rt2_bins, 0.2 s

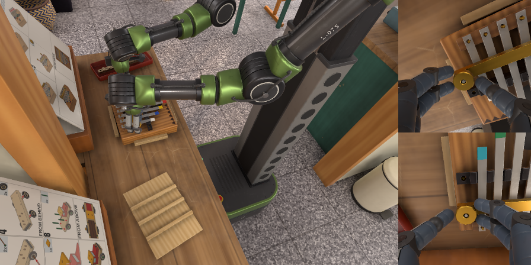R 536 -182 85, 0 1 -100, -3 100 1, 27, tips 0 -23 145, 12 21 147, -12 22 147. L 532 7 86, 0 1 -100, -47 -88 -1, 27, tips 0 23 145, 12 -22 147, -12 -21 146. Base. Camera 618 556 808, -30 -51 -81, -92 36 12

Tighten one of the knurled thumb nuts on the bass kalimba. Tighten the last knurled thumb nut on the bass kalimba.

0 129 128 128 128 128 196 186 128 127 128 128 130 128 128 129 128 129 128 128 127 127 197 184 128 129 128 128 128 128 128 127 128 128 128 128
